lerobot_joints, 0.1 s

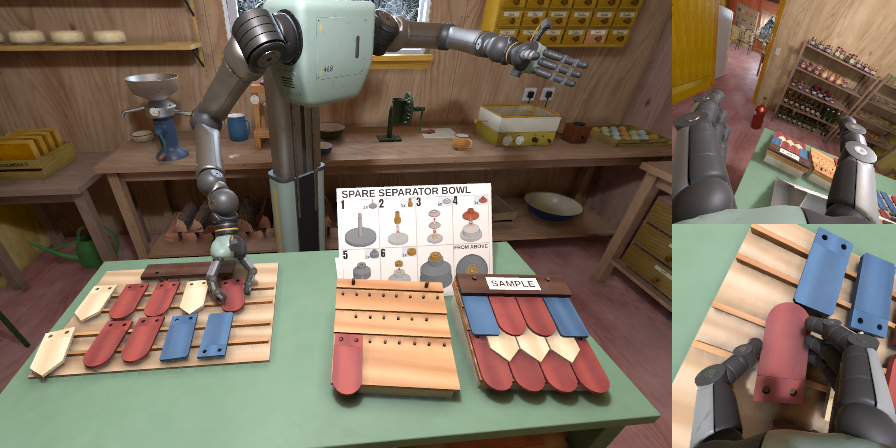R joints -50 10 31 116 -18 -35 112, 256 -513 37, 51 -31 -80, -26 -94 20, 48, tips 0 -35 145, 23 32 146, 0 31 147, -23 35 147. L joints 51 85 -54 123 -2 -4 -166, 626 265 542, 84 -54 -7, -50 -81 30, 126, tips 0 76 145, 23 -74 147, 0 -74 147, -23 -74 147. Torso joints 897. Base. Camera 902 -771 654, -60 59 -54, 70 72 0
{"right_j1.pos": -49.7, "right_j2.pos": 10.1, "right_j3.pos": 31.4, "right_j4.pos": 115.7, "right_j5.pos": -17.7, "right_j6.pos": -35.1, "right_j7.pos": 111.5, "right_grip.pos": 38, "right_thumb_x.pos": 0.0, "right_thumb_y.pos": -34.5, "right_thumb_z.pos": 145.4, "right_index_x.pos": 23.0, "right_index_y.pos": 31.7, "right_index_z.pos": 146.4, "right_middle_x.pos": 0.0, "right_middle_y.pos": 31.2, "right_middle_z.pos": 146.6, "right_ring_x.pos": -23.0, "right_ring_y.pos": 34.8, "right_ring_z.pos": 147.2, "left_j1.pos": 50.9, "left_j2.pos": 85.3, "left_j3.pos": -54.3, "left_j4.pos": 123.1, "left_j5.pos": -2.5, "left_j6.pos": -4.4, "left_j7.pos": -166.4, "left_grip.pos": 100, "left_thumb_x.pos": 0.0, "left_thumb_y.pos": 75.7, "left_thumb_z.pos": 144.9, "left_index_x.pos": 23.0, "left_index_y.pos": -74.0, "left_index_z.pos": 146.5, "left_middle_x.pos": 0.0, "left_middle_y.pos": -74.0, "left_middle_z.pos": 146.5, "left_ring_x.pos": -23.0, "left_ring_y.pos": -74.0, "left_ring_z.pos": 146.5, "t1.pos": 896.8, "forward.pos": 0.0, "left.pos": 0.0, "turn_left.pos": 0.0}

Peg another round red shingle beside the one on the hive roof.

{"right_j1.pos": -49.8, "right_j2.pos": 10.1, "right_j3.pos": 31.4, "right_j4.pos": 115.8, "right_j5.pos": -17.8, "right_j6.pos": -35.1, "right_j7.pos": 111.6, "right_grip.pos": 6, "right_thumb_x.pos": 0.0, "right_thumb_y.pos": -5.6, "right_thumb_z.pos": 135.3, "right_index_x.pos": 23.0, "right_index_y.pos": 17.8, "right_index_z.pos": 143.5, "right_middle_x.pos": 0.0, "right_middle_y.pos": 18.3, "right_middle_z.pos": 143.5, "right_ring_x.pos": -23.0, "right_ring_y.pos": 16.9, "right_ring_z.pos": 143.1, "left_j1.pos": 50.8, "left_j2.pos": 85.3, "left_j3.pos": -54.3, "left_j4.pos": 123.1, "left_j5.pos": -2.5, "left_j6.pos": -4.4, "left_j7.pos": -166.4, "left_grip.pos": 100, "left_thumb_x.pos": 0.0, "left_thumb_y.pos": 75.8, "left_thumb_z.pos": 144.9, "left_index_x.pos": 23.0, "left_index_y.pos": -74.1, "left_index_z.pos": 146.5, "left_middle_x.pos": 0.0, "left_middle_y.pos": -74.1, "left_middle_z.pos": 146.5, "left_ring_x.pos": -23.0, "left_ring_y.pos": -74.1, "left_ring_z.pos": 146.5, "t1.pos": 896.8, "forward.pos": 0.0, "left.pos": 0.2, "turn_left.pos": 0.0}
